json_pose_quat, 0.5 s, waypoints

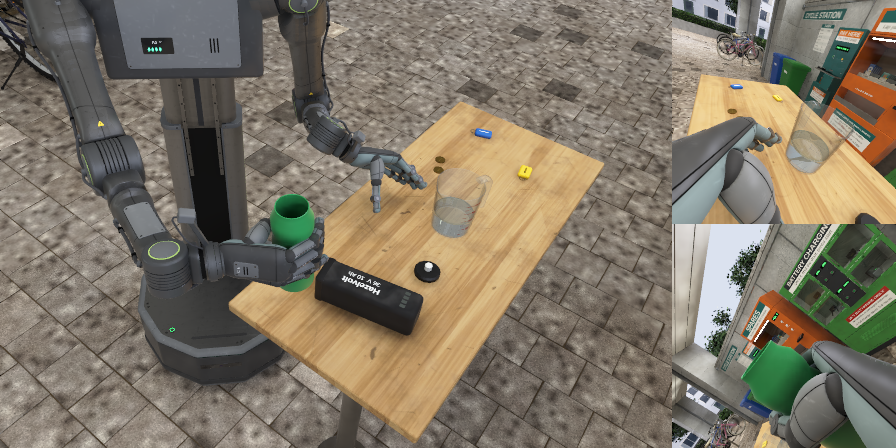R 665 233 344, -71 71 0, 71 71 0, 19, tips 19 34 145, 25 75 147, 5 67 147, -15 74 143, -33 103 129. L 332 512 82, 65 41 -64, 57 -82 6, 114, tips 6 24 141, 26 -133 145, 5 -141 146, -16 -139 140, -36 -131 117. Camera 1357 141 1042, -69 14 -71, 14 99 6
{"right": {"position": [0.665, 0.233, 0.344], "rotation": [0.653, -0.273, -0.654, -0.269], "gripper": 0.019, "thumb": [0.019, 0.034, 0.145], "index": [0.025, 0.075, 0.147], "middle": [0.005, 0.067, 0.147], "ring": [-0.015, 0.074, 0.143], "little": [-0.033, 0.103, 0.129]}, "left": {"position": [0.332, 0.512, 0.082], "rotation": [0.102, -0.861, -0.282, -0.410], "gripper": 0.114, "thumb": [0.006, 0.024, 0.141], "index": [0.026, -0.133, 0.145], "middle": [0.005, -0.141, 0.146], "ring": [-0.016, -0.139, 0.140], "little": [-0.036, -0.131, 0.117]}}

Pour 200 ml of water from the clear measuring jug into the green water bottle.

{"right": {"rotation": [0.652, -0.273, -0.654, -0.269], "gripper": 0.005, "thumb": [0.019, 0.070, 0.133], "index": [0.024, 0.063, 0.144], "middle": [0.006, 0.059, 0.144], "ring": [-0.015, 0.069, 0.142], "little": [-0.033, 0.103, 0.130]}, "left": {"position": [0.281, 0.562, 0.099], "rotation": [0.192, -0.798, -0.314, -0.477], "index": [0.026, -0.138, 0.142], "ring": [-0.016, -0.139, 0.141], "little": [-0.036, -0.131, 0.118]}}
